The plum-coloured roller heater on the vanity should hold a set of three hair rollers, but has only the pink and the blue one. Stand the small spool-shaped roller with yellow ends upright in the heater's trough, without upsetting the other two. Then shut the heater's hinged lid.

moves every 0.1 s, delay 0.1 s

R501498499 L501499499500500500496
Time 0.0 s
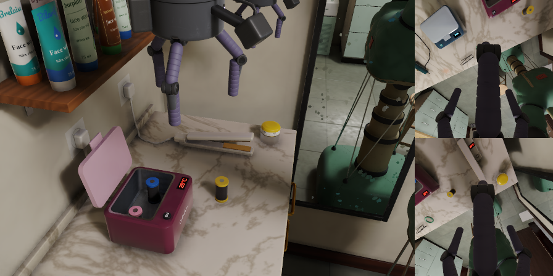C535 R532579470500600500525500597102e616497451 L496556348500600500525500597102e579495318

L503504504500499501500
L506512511501497502493
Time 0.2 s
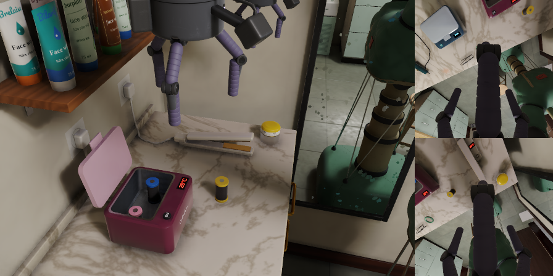C535 R532579470500600500525500597102e616497451 L496556348500600500525500597102e579495318

L509524521502495503500
L512535530503493505500
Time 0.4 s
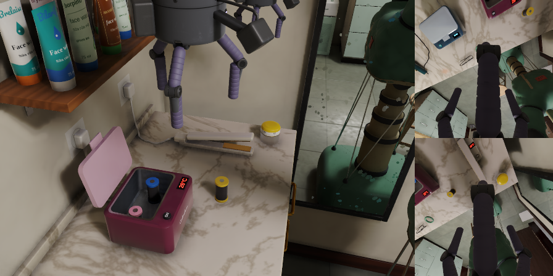C535 R532579469500600500525500597102e616497451 L497559351499600501522500597095e580494318

L514544537503492506496
L516549541504491506492
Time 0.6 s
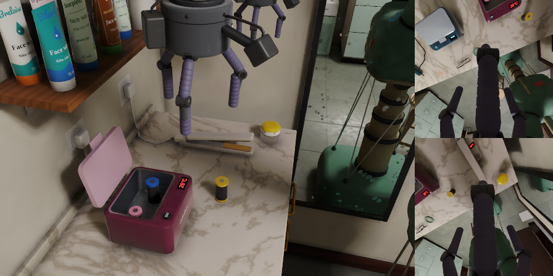C535 R532578469500600500525500597102e616497451 L498564355497600502519499598093e581494318

L517551543504491506500
L517551544505490506497
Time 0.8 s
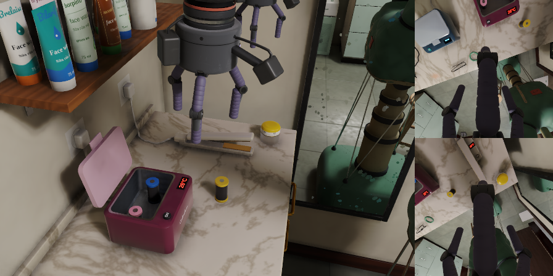C535 R532579470500600500525500597102e616497451 L500572361493600503514498599087e581494320

L517551544504490507500
L517552543504490507496
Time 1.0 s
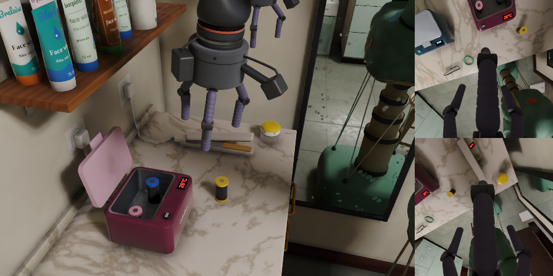C535 R532579470500600500525500597102e616497451 L503583370489599505508496600084e581494323

L517552544504491507500
L517552543505491507496
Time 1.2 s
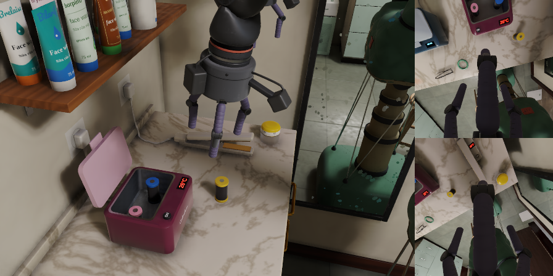C535 R532579470500600500525500597102e616497451 L505589376486599505504495600080e581495324

L517551543505491507500
L517551543505490507497
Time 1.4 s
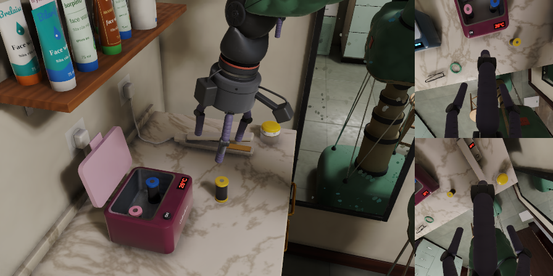C535 R532579470500600500525500597102e616497451 L508600384481598507498492600076e579498330

L517551543504490507500
L517552543504490507496
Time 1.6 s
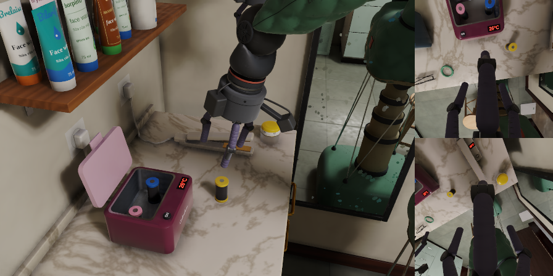C535 R532579470500600500525500597102e616497451 L510608391477597508493490599073e578501335

L517552543504490507500
L516551543505490507497
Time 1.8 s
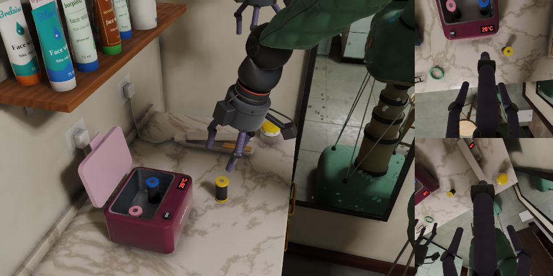C535 R532579470500600500525500597102e616497451 L513616398473596508488488599069e577505340

L515551542505491506500
L513550541505491506500
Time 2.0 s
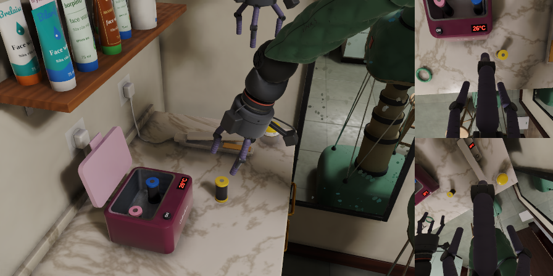C535 R532579470500600500525500597102e616497451 L515625405469595509483485597065e576510346

L509547537504492505500
L505544533502495504500
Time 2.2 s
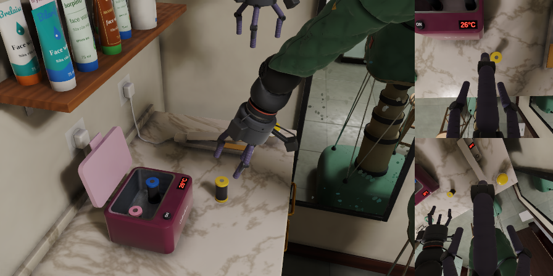C535 R532579470500600500525500597102e616497451 L516631410467594509480483596065e575513349

L501537527
L498530521
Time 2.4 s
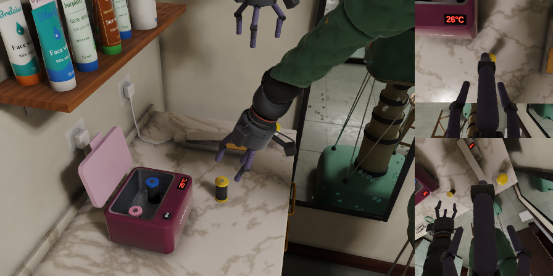C535 R532579470500600500525500597102e616497451 L517639417464593509477482596065e574522358

L498520514
hold
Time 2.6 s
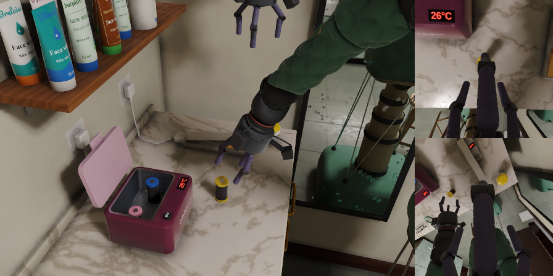C535 R532579470500600500525500597102e616497451 L516643419464593509477482596065e573525359

hold
hold
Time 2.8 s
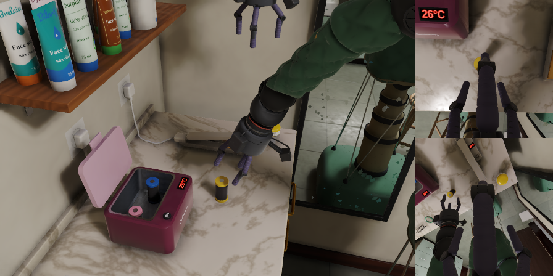C535 R532579470500600500525500597102e616497451 L516645420464593509477482596065e573527361

L500499499
R501499499
hold
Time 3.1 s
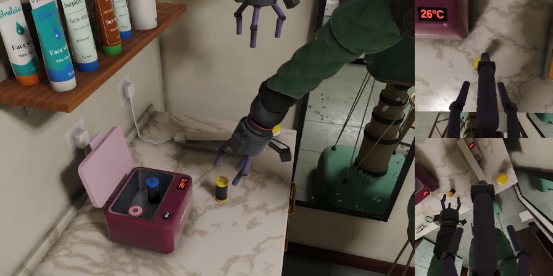C535 R532579470500600500525500597102e616497451 L516645420464593509477482596065e573528361

L497502498
L493508497
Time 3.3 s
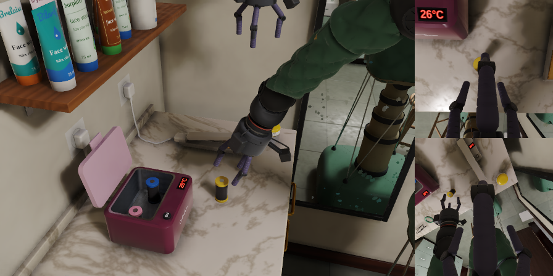C535 R532579470500600500525500597102e616497451 L516645420464593509477482596065e573528361

L489515497
L487522499
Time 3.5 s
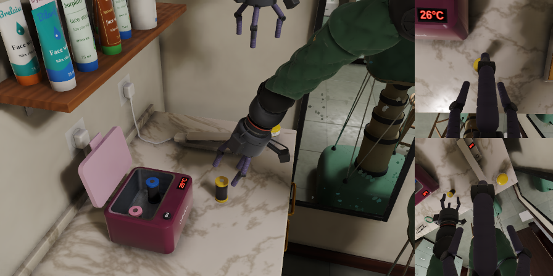C535 R532579470500600500525500597102e616497451 L515647420464593509477482596065e572530362

L488523500
L491521500501500500465
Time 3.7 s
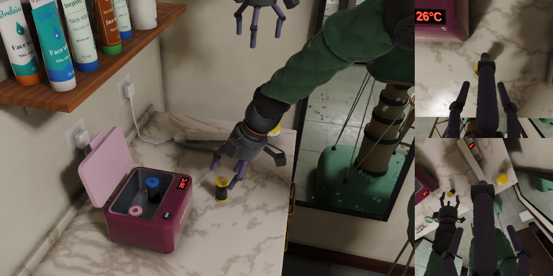C535 R532579470500600500525500597102e616497451 L512650420464593509477482596065e570534362

L494515500
L497508500
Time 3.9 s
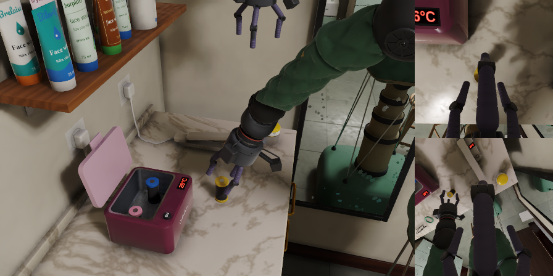C535 R532579470500600500525500597102e616497451 L511654420464593509477482596065e569536363

L499503499500500501500
L500501499
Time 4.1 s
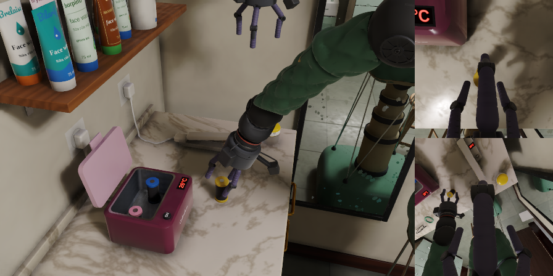C535 R532579470500600500525500597102e616497451 L510655421464593510477481595057e569537363

hold
hold
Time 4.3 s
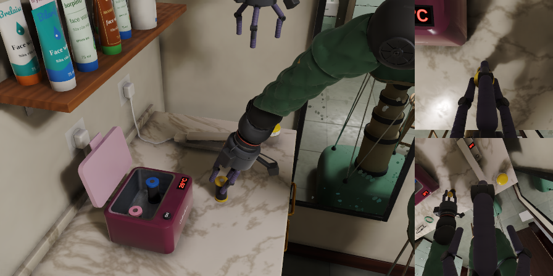C535 R532579470500600500525500597102e616497451 L510656421464593510477481596035e569538363

hold
L501499499500500500495
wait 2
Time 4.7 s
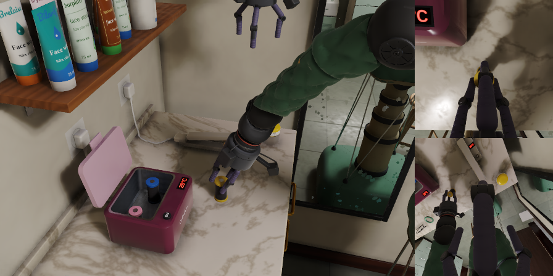C535 R532579470500600500525500597102e616497451 L510656421463593509477481596035e569538363

L500488498
L498476497
L495458496
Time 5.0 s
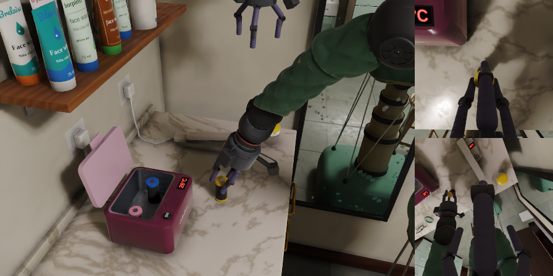C535 R532579470500600500525500597102e616497451 L510654420463593509477481596035e569536363

L492445495
L488437493
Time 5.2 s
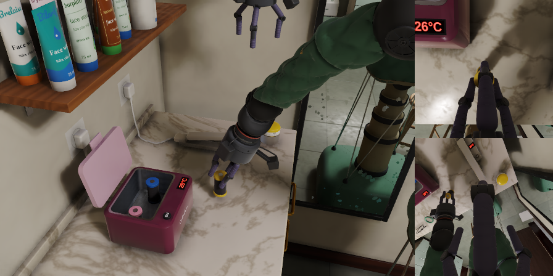C535 R532579470500600500525500597102e616497451 L509648420463593509477481596035e569534362

L483436491
L471445485
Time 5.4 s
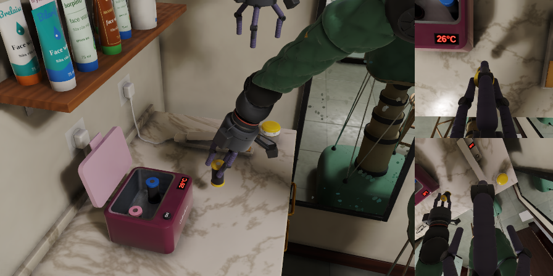C535 R532579470500600500525500597102e616497451 L506636419463592510477481596035e571525358

L459459480
L449475474
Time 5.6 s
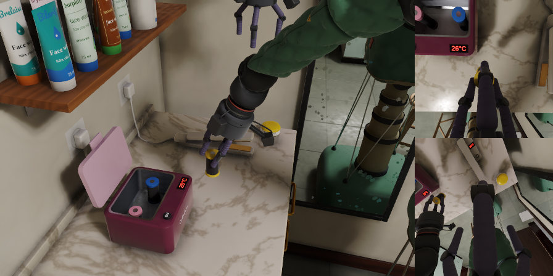C535 R532579470500600500525500597102e616497451 L501628416463593509477481596035e570522355

L443488472
L440495470
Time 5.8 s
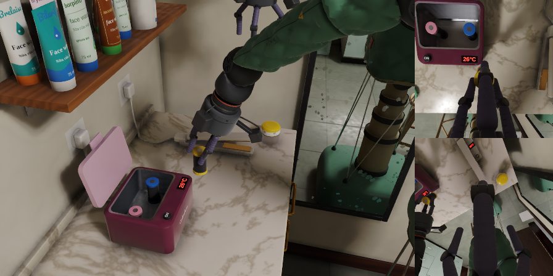C535 R532579470500600500525500597102e616497451 L494626413464593509477482596035e569522354

L440498471
L445499473
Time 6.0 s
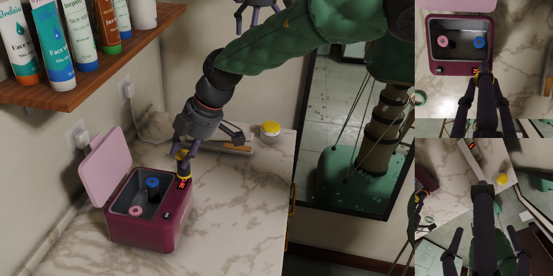C535 R532579470500600500525500597102e616497451 L482626408464593509477482596035e563527351

L452499476
L462499480
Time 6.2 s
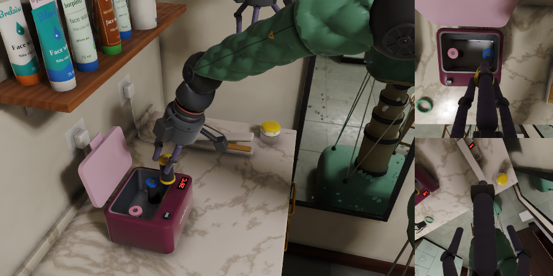C535 R532579470500600500525500597102e616497451 L476626405464593509477482596035e561529351

L471499484
L482498489
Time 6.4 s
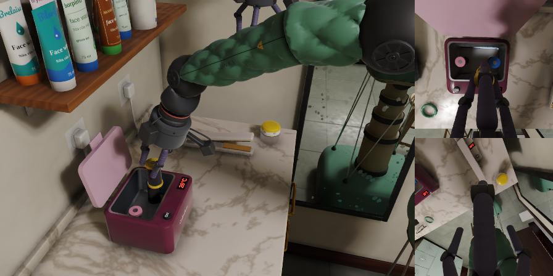C535 R532579470500600500525500597102e616497451 L470626401464593509477481596035e559533350

L491498494
L497498497500499500500
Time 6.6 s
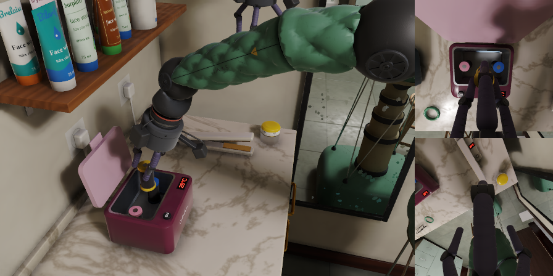C535 R532579470500600500525500597102e616497451 L466626400464593510477481596035e557536349

hold
hold
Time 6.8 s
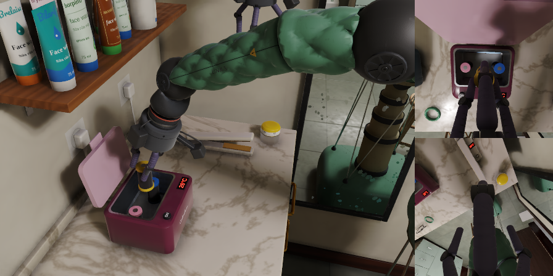C535 R532579470500600500525500597102e616497451 L466626400464593509477481596035e557536349

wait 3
L502497499
L502496498
